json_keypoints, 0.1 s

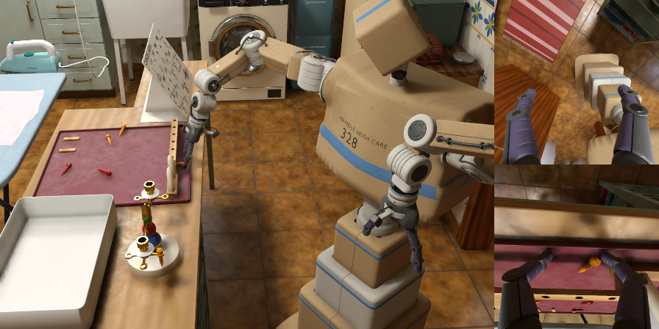R 278 -658 822, 28 -18 -94, 55 83 0, 78, tips 0 -46 146, 0 48 146. L 261 227 1041, 0 0 -100, 0 -100 0, 126, tips 0 75 146, 0 -74 147. Base. Camera 1038 713 1894, -49 -65 -58, -79 61 -1
{"right": {"points": [243.6, -635.4, 934.6, 250.7, -698.2, 821.6, 304.6, -617.0, 821.9], "thumb": [0.0, -46.4, 146.1], "index": [0.0, 47.7, 146.2]}, "left": {"points": [260.6, 227.4, 1160.6, 260.6, 154.1, 1040.7, 260.5, 300.2, 1040.5], "thumb": [0.0, 74.6, 146.0], "index": [0.0, -74.1, 146.5]}, "base": [0.0, 0.0, 0.000]}

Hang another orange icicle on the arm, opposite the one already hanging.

{"right": {"points": [244.1, -635.3, 933.8, 253.0, -695.1, 820.9, 302.5, -620.5, 820.8], "thumb": [0.0, -40.4, 146.1], "index": [0.0, 40.7, 147.2]}, "left": {"points": [260.6, 227.5, 1160.7, 260.5, 154.1, 1040.9, 260.4, 300.2, 1040.4]}}
